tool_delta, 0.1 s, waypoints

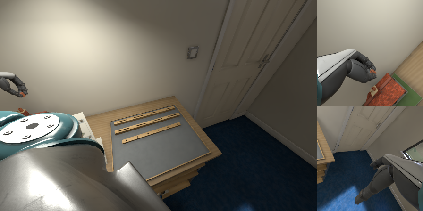R 407 310 59, 0 100 0, 68 0 73, 96, tips 15 -12 123, 21 106 124, 4 106 125. L -655 299 426, 1 100 4, 21 4 -98, 3, tips 14 -37 124, 24 -55 125, 6 -53 124. Base. Head 43 41. Camera 618, 0 66 75, 100 0 0

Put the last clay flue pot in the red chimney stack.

R500500500 L461502508502498473497t502491497i498508497m500502499 B500500500 E499500
